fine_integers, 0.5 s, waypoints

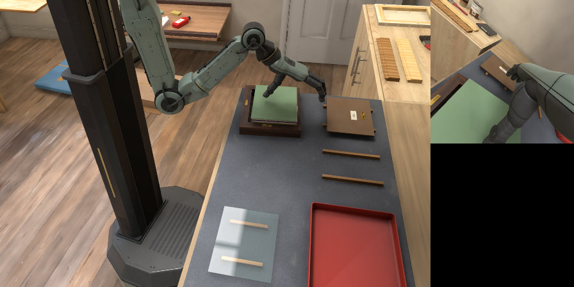R 509 181 97, 9 -1 -100, 97 23 8, 115, tips 20 -35 135, 27 146 135, 5 146 136, -16 147 131. Base. Camera 691 -870 831, -31 68 -67, 92 38 -4
50941,18122,9672,19090,23994,707,11520,1975,-3486,13491,2745,14634,13493,486,14608,13598,-1589,14706,13139,0,0,0

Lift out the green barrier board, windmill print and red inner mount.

45303,16819,8266,18968,24589,-193,11520,1968,-3526,13493,2745,14631,13498,479,14605,13598,-1586,14704,13144,19,0,-5
